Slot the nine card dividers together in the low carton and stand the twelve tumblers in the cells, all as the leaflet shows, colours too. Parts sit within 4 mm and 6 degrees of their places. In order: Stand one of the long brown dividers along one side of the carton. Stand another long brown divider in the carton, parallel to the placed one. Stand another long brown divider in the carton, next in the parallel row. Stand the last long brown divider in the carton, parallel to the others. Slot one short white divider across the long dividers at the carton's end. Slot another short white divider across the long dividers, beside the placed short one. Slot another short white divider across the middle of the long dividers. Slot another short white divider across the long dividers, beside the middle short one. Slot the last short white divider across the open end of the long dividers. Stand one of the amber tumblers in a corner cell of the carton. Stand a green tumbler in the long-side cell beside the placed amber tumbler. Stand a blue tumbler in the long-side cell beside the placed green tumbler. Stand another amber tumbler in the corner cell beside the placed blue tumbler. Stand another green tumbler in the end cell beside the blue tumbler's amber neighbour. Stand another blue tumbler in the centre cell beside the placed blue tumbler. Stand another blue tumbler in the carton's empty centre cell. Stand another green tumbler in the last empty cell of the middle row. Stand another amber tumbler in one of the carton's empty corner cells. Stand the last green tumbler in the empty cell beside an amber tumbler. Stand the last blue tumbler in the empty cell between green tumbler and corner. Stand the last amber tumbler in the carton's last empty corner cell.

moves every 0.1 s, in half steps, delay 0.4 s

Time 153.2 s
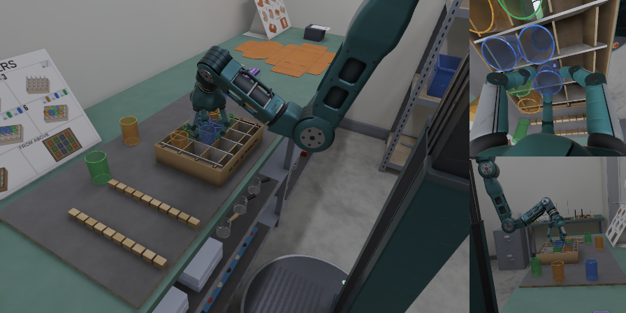C537 R485617435498600504529505404043t500469652i526515652m474515652e549586396

Ri485492494m514494495
Ri485492494m514494495
Ri485492494m514494495
Ri485492494m514494495
Rt500507498i489494496m511496497
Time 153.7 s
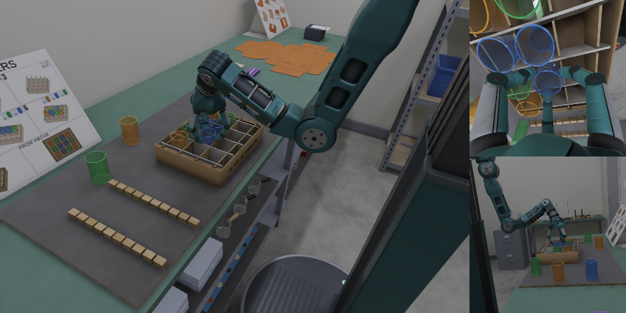C537 R485619435498600505529505404044t500469652i527515652m474515652e550587396

Rt500502499i496498499m504498499
R500498500t500499500i501500500m499500500
Rt500499500i501501500m499501500
R499494502t500498500i501501500m498501500
R499480502t500498500i502501500m498501500
R498464499t500498500
R491458496t500493500i507504500m493504500
R478462489500498500500t500492500i507504500m493504500
R450476477500492500500m493504500
R423490463500488500500i503502500
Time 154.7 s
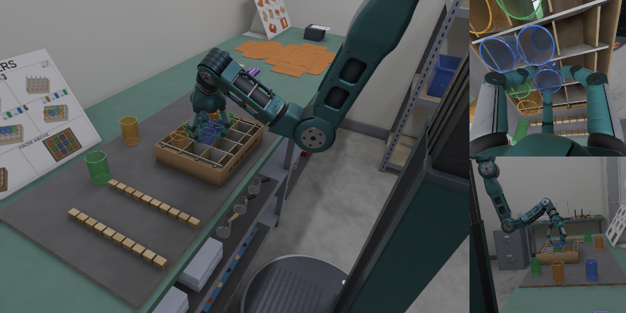C537 R485617435498600504529505404049t500467652i529516653m472516652e549586397

R406498455500484500500
R399500452500480500500
R397498451500476500500
R397498451502474501500
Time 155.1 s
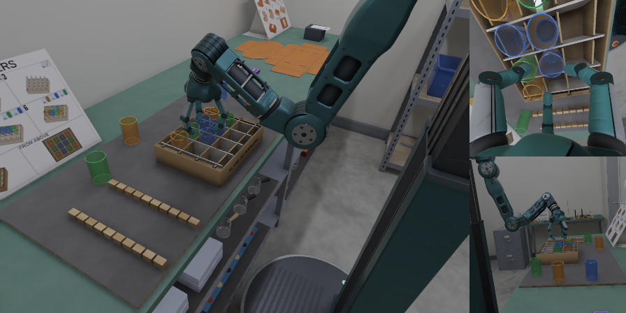C537 R480609432497600505531505405064t500459652i535520653m465520652e542585397

R397500451502474501500
R397500451500476503500
R397500451500476503500
R399500452500478503500
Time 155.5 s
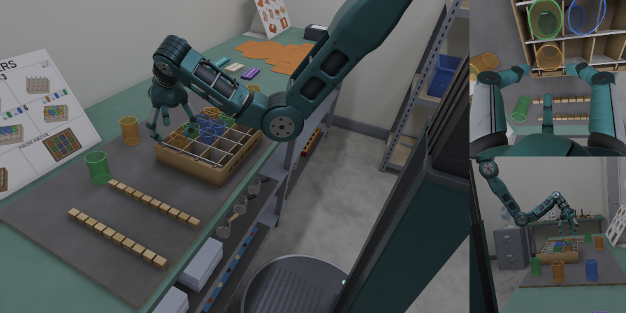C537 R459609422498600505544505411067t500458652i536521653m463521652e528579396

R405500454500482503500
R416502459500486503500
R439510472500490503500
R463516482
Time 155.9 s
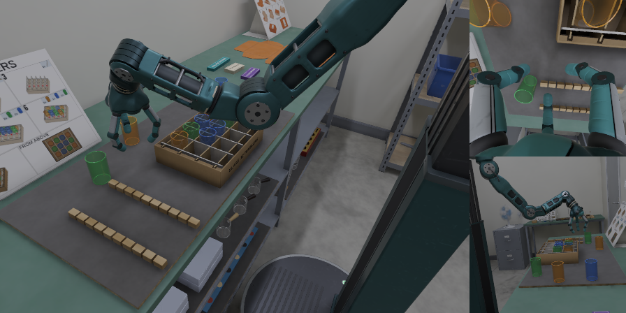C537 R436609411497600505560506420067t500458652i536521653m463521652e513569392

R485512494499498502500
hold
hold
hold
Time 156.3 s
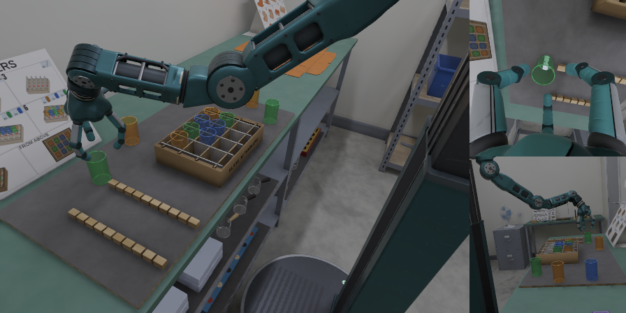C537 R419610403496600505569507427067t500458652i536521653m463521652e499556389

hold
hold
hold
R499500502
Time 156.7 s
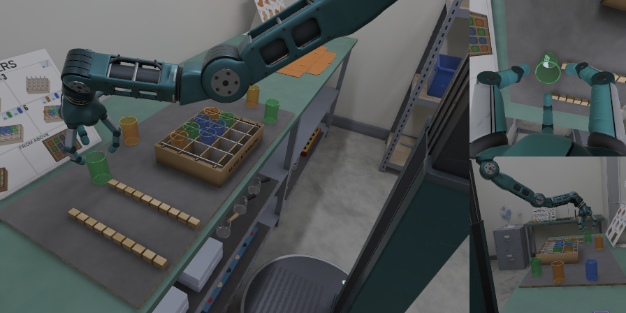C537 R417611402496600505569507428067t500458652i536521653m463521652e497554388

hold
hold
hold
R500516500i499499500m501500500
R500532503t500504500i494497499m505497500
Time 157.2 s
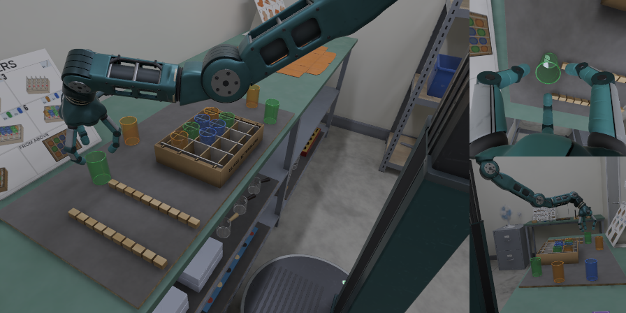C537 R417611402495600505569507428067t500458652i536521653m463521652e497554389

R500534503t500502500i498499500m502499500
R499528502502500501500t500502500i497498500m502499500
R500518500t500506499i493496498m507496498
R501510498t500504500i496498500m504498500
Rt500504500i496498500
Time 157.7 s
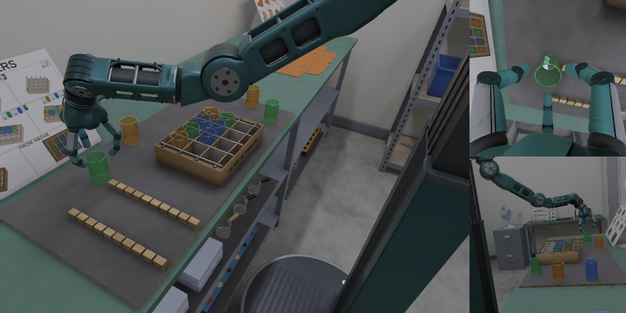C537 R417615402496600505569507428065t500459652i535520653m464521652e497553389

R500502500t500503501i498499501m502499501
Rt500504501i497498501m503498501
Rt500504500i496498500m504498500
Rt500505500i496498500m504498500
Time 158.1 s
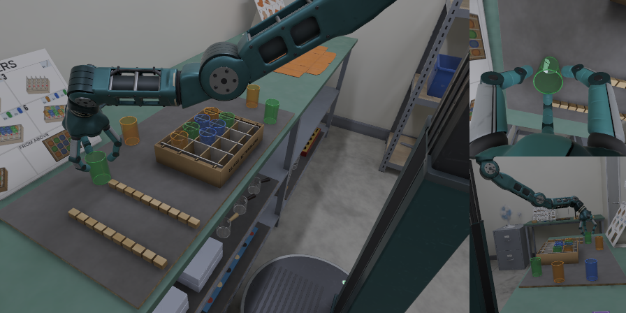C537 R416619402495600505569507428052t500464652i529517651m470517651e497553389

R500498500t500502499i498499499m502499499
R502480501t500506498i493496497m507496497
R506460502t500510497i487493495m512493496
R520438507t500512496i485491494m514492494
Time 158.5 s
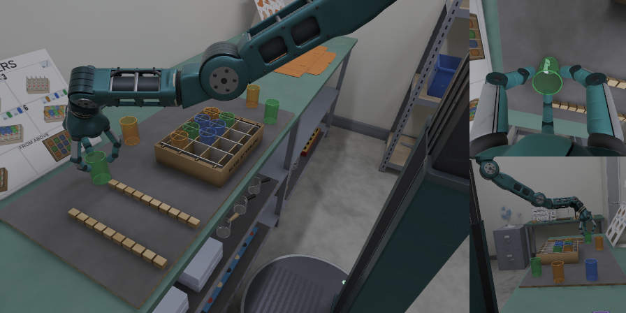C537 R416619402495600505569507428047t500468653i527516653m472516653e497552389

R538424513500502500500m514492495
R563426519498512499500
R584440525500522497500
R597460530500528497500
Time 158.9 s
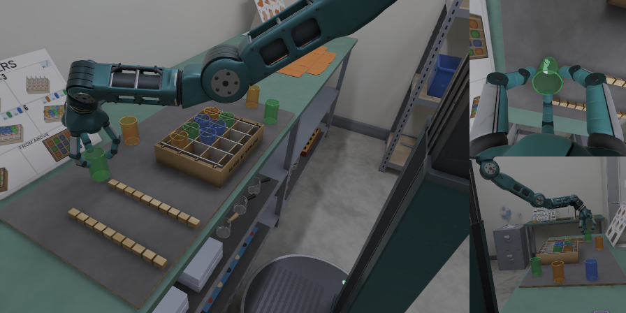C537 R417615402495600505569507428044t500469652i526515652m473516652e498554389

R602476534501532498500
R605488533501532498500
R606494535500530497500
R608498536500528497500
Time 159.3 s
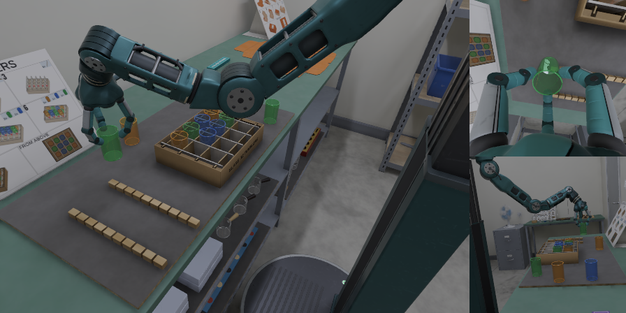C537 R427602406495600505565508424043t500470652i526515652m474515652e506564390

R606500535500526497500
R599502531500520497500
R586502529500514497500
R564502521500508497500
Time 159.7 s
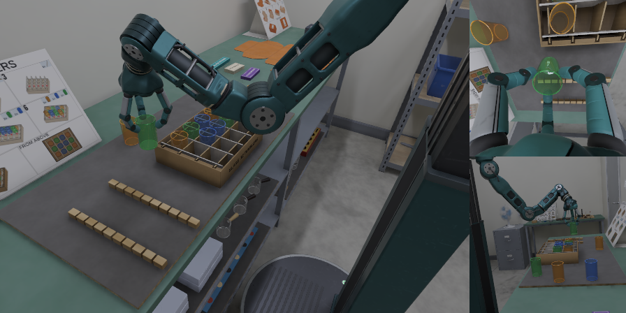C537 R452597413496600506544508411043t500470652i526515652m474515652e519574392

R542500514501504498500
R520500507
hold
hold
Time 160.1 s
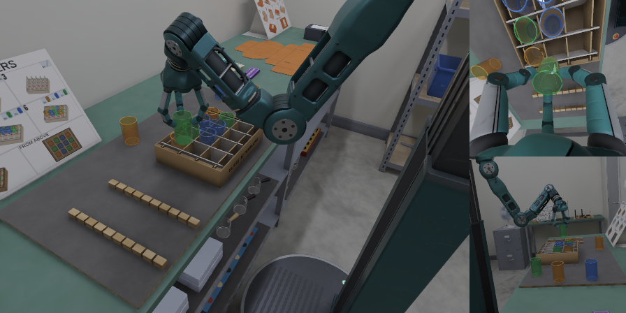C537 R473597420497600506530507405043t500470652i526515652m474515652e531581394

R500500500
R500500500501500498500
hold
hold
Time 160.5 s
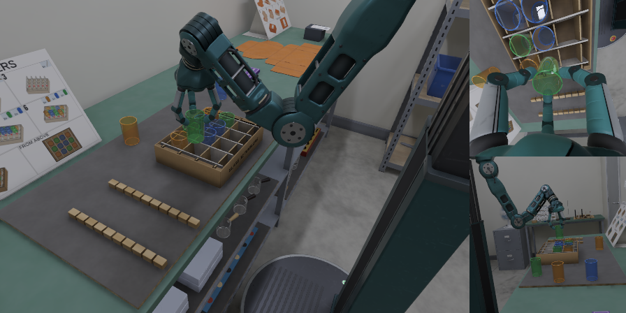C537 R478597422497600507529507405043t500470652i526515652m474515652e535582395

R502516501
R503534502
R503542502
R502544501
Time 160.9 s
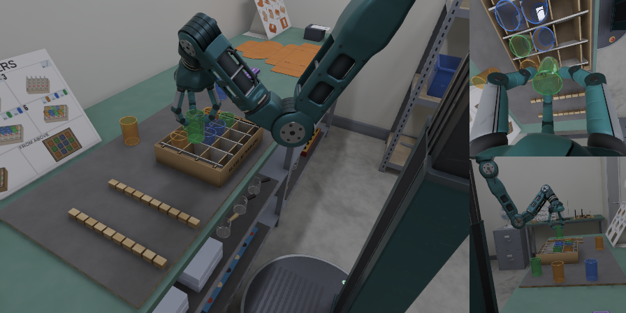C537 R478597422498600507529507405043t500470652i526515652m474515652e535582395

R500550500
R500554500
R500550500
R502540501
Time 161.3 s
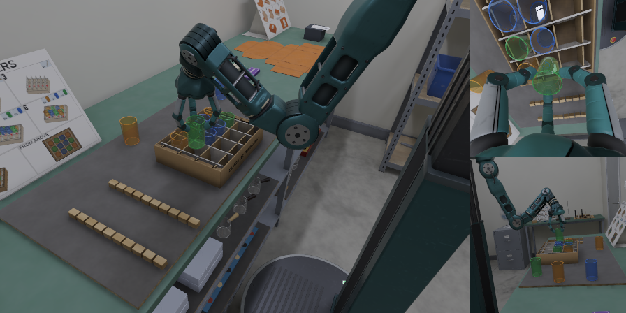C537 R479603422499600507529507405043t500470652i526515652m474515652e539584394

R500530500
R500522500
hold
R500502500
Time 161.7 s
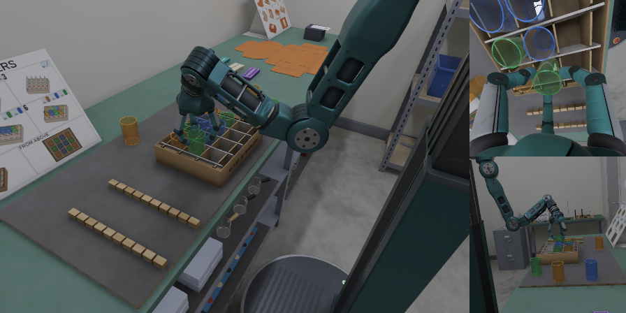C537 R479614422499600507529507405043t500470652i526515652m474515652e544585394

hold
hold
hold
Rt500505499i493496498m507497498
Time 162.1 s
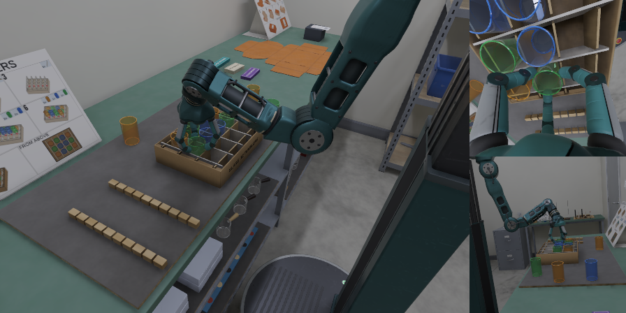C537 R479618422499600507529507405043t500470652i526515652m474515652e546586394

R500498500t500499500i499500500m501500500
Ri501500500m499500500
R500494500t500499500i501501500m499501500
R500480500t500498500i502501500m498501500
R500464503500502500500t500501500i499500500m501500500
R504448508t500495500i504503500m496502500
R510438520t500491500i508505500m492504500
R521446548498502499500
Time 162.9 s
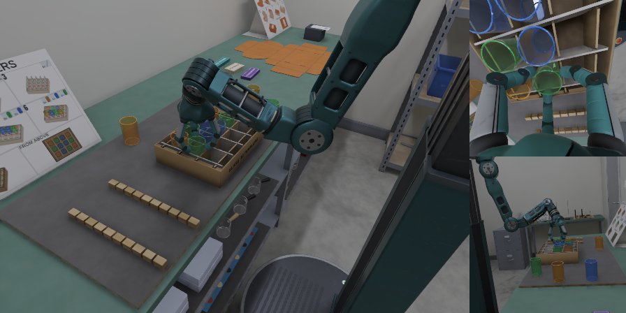C537 R479617422498600507529507405048t500468653i528516653m472516652e546586394

R534464578498506499500
R544482595497506500500
R547492600498506499500
R547498600498508499500
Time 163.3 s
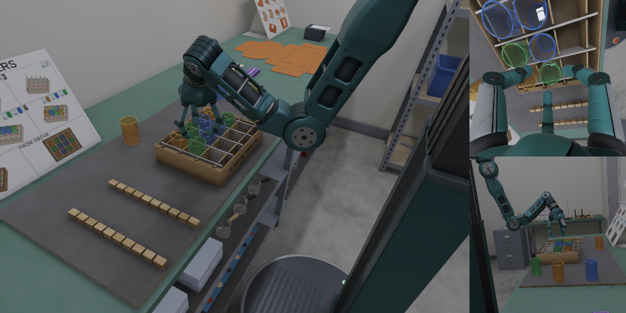C537 R480606426498600507528507404060t500461653i533519653m467519652e542585395

R545500601500508500500
R546500599500510500500
R546500599498510499500
R546500602498510499500
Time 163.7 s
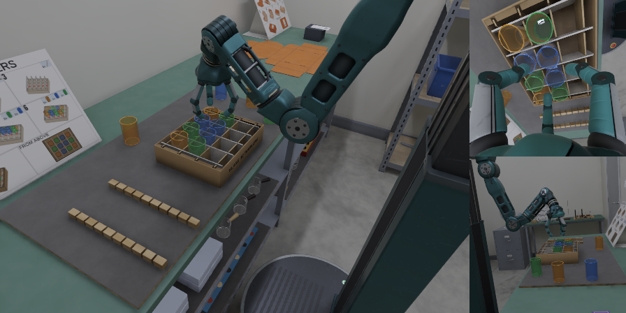C537 R490602446499600505523505403067t500458653i536521653m464521652e542584401

R546500602498510499500
R546498599500510500500
R546498599500510500500
R546500599500510500500
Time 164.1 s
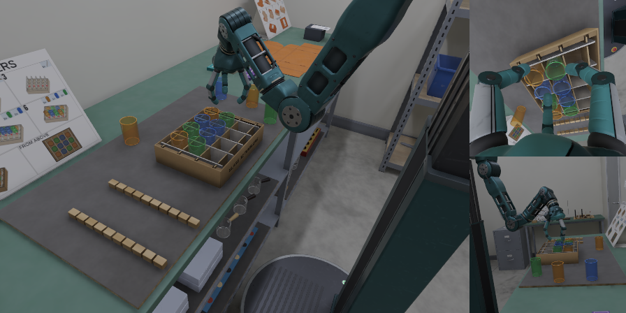C537 R500602468500600503516503401067t500458653i536521653m464521652e543583410

R546500599500508500500
R546504599500508500500
R544510598500506500500
R538520586500506500500
